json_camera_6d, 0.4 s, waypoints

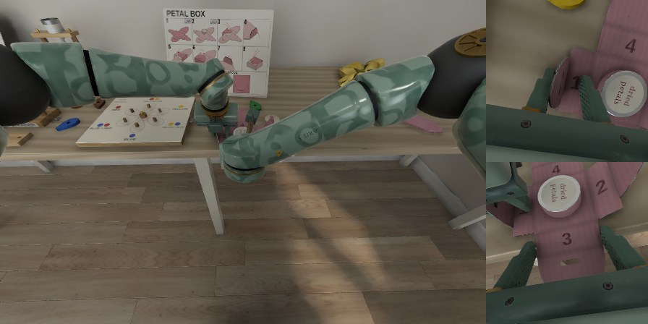R -1 -36 522, -2 -13 99, 100 0 2, 84. L -74 -93 565, -4 35 94, 100 1 4, 34. Base. Head -1 48. Camera 379, 0 -67 -75
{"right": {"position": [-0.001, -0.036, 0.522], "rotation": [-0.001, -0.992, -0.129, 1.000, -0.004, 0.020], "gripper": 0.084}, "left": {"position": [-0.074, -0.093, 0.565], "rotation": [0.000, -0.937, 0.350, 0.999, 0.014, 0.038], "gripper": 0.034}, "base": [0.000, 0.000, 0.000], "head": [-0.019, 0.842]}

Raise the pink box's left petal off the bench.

{"right": {"position": [-0.001, -0.036, 0.523], "rotation": [-0.002, -0.992, -0.128, 1.000, -0.004, 0.020], "gripper": 0.076}, "left": {"position": [-0.074, -0.094, 0.565], "rotation": [-0.003, -0.937, 0.350, 0.999, 0.008, 0.032], "gripper": 0.000}, "base": [0.000, 0.000, 0.000], "head": [-0.017, 0.841]}
